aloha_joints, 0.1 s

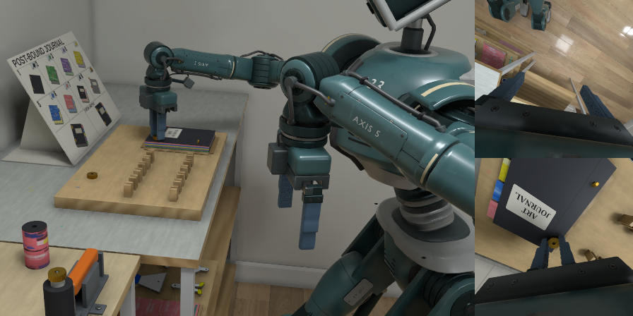R joints 60 63 -50 85 -105 101 166, 481 -438 68, 1 -1 -100, -50 87 -1, 20. L joints 104 77 -80 127 109 -107 54, 320 305 201, -1 -2 -100, 0 100 -2, 110. Torso joints 353. Base. Camera 551 1015 586, -18 -91 -37, -98 17 5
[1.822, 1.340, -1.388, 2.218, 1.902, -1.860, 0.934, 1.00, 1.045, 1.097, -0.867, 1.481, -1.834, 1.766, 2.893, 0.18, 0.353, 0.000, 0.000, 0.000]

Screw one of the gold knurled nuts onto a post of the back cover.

[1.822, 1.339, -1.389, 2.217, 1.901, -1.860, 0.934, 1.00, 1.046, 1.096, -0.867, 1.479, -1.836, 1.764, 2.891, 0.00, 0.353, 0.000, 0.000, 0.000]
